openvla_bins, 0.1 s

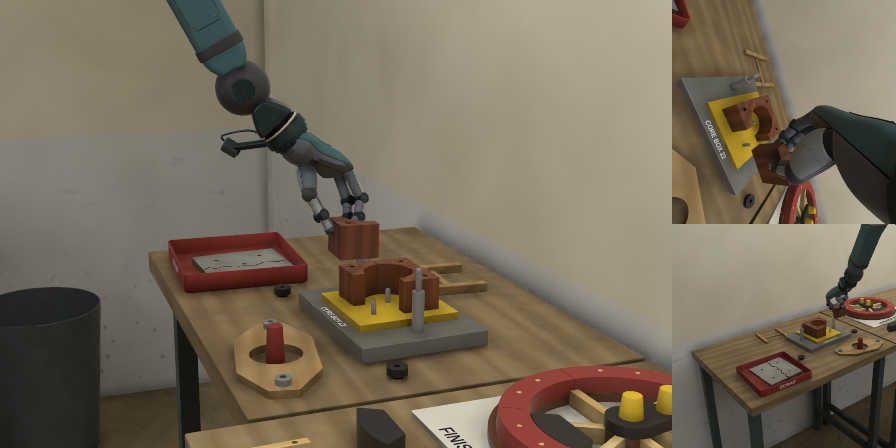R 4 -1 1357, 24 97 -10, 81 -14 58, 18, tips 16 31 124, 24 64 125, 7 65 125. Base. Camera 1361, 0 -97 -24

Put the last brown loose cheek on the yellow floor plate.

135 139 136 128 127 127 11 128 128 128 128 128 128 128 128 128 128 128 128
